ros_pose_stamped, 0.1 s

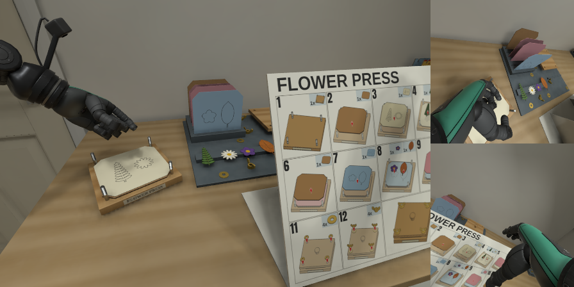R 450 -341 338, 43 0 -90, 90 0 43, 96, tips 15 -12 123, 21 106 124, 4 106 125, -13 107 122, -28 104 102. L 614 171 126, -27 -81 -52, -87 -3 49, 21, tips 16 -21 106, 17 -70 108, 6 -44 75, -10 -40 66, -22 -39 59. Base. Head -1 13. Camera 237 -1 321, 86 -1 -52, -1 -100 0
right_pose: {position: {x: 0.4495, y: -0.3410, z: 0.3377}, orientation: {x: 0.691, y: 0.689, z: 0.153, w: 0.155}}
right_gripper: {position: 0.0960}
right_thumb: {thumb_x: 0.0149, thumb_y: -0.0120, thumb_z: 0.1231}
right_index: {index_x: 0.0211, index_y: 0.1056, index_z: 0.1242}
right_middle: {middle_x: 0.0040, middle_y: 0.1063, middle_z: 0.1253}
right_ring: {ring_x: -0.0125, ring_y: 0.1067, ring_z: 0.1216}
right_little: {little_x: -0.0281, little_y: 0.1044, little_z: 0.1022}
left_pose: {position: {x: 0.6144, y: 0.1708, z: 0.1261}, orientation: {x: 0.700, y: -0.520, z: 0.154, w: 0.465}}
left_gripper: {position: 0.0213}
left_thumb: {thumb_x: 0.0161, thumb_y: -0.0206, thumb_z: 0.1062}
left_index: {index_x: 0.0169, index_y: -0.0703, index_z: 0.1078}
left_middle: {middle_x: 0.0057, middle_y: -0.0436, middle_z: 0.0745}
left_ring: {ring_x: -0.0096, ring_y: -0.0403, ring_z: 0.0657}
left_little: {little_x: -0.0216, little_y: -0.0387, little_z: 0.0593}
base: {forward: 0.0000, left: 0.0000, turn_left: 0.000}
head: {pan: -0.013, tilt: 0.225}

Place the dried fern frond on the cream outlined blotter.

right_pose: {position: {x: 0.4494, y: -0.3411, z: 0.3375}, orientation: {x: 0.691, y: 0.689, z: 0.153, w: 0.155}}
left_pose: {position: {x: 0.6215, y: 0.1473, z: 0.1254}, orientation: {x: 0.640, y: -0.634, z: 0.141, w: 0.410}}
left_gripper: {position: 0.0206}
left_thumb: {thumb_x: 0.0166, thumb_y: -0.0222, thumb_z: 0.1062}
left_index: {index_x: 0.0166, index_y: -0.0717, index_z: 0.1076}
left_middle: {middle_x: 0.0057, middle_y: -0.0436, middle_z: 0.0748}
left_ring: {ring_x: -0.0100, ring_y: -0.0403, ring_z: 0.0664}
left_little: {little_x: -0.0214, little_y: -0.0390, little_z: 0.0589}
